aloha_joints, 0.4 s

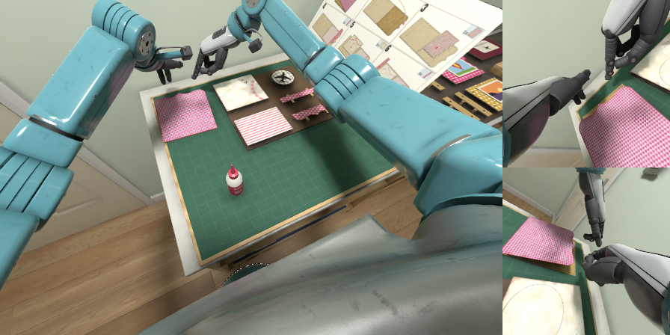R joints 80 17 -35 50 73 -74 -46, 702 -145 70, 6 12 -99, 49 86 14, 0, tips 33 80 94, 28 108 123, 5 40 66. L joints 84 -2 -56 60 28 -81 44, 686 -7 75, 0 0 -100, -100 7 0, 0, tips 64 -96 80, 23 -80 105, 5 -84 111. Torso joints 192. Base. Camera 180 -28 428, 46 -21 -86, -41 -91 0
[1.467, -0.030, -0.977, 1.052, 0.491, -1.418, 0.775, 0.00, 0.064, -0.096, 0.080, 0.023, -0.080, 0.105, 0.005, -0.084, 0.111, 1.395, 0.302, -0.614, 0.876, 1.275, -1.299, -0.811, 0.00, 0.033, 0.080, 0.094, 0.028, 0.108, 0.123, 0.005, 0.040, 0.066, 0.192, 0.000, 0.000, 0.000]

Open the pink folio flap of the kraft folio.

[1.398, -0.032, -0.999, 1.013, 0.449, -1.331, 0.783, 0.00, 0.065, -0.095, 0.080, 0.023, -0.080, 0.105, 0.005, -0.084, 0.111, 1.352, 0.283, -0.611, 0.825, 1.270, -1.246, -0.875, 0.00, 0.033, 0.079, 0.094, 0.029, 0.110, 0.122, 0.005, 0.041, 0.064, 0.192, 0.000, 0.000, 0.000]
